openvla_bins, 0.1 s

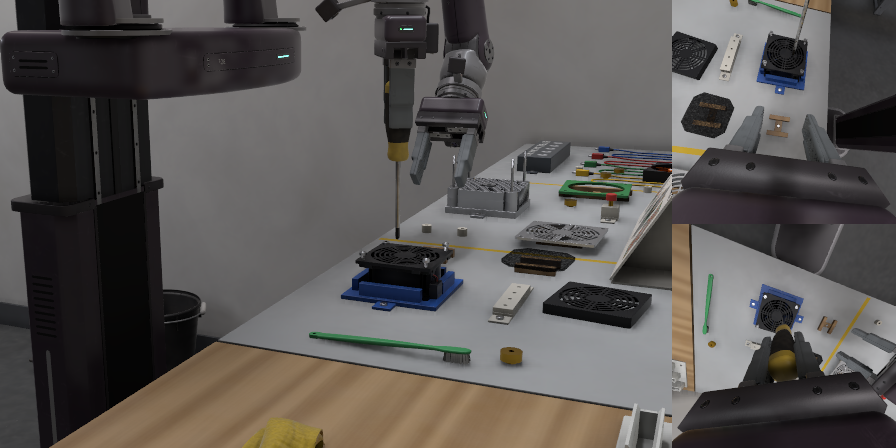R 78 -134 1090, 0 97 24, -10 -24 97, 30. L 148 -72 1257, -26 86 -43, -92 -8 39, 55. Base. Camera 1163, 0 -97 -23

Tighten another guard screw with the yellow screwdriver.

129 129 124 127 89 118 0 128 128 128 128 128 128 150 128 128 128
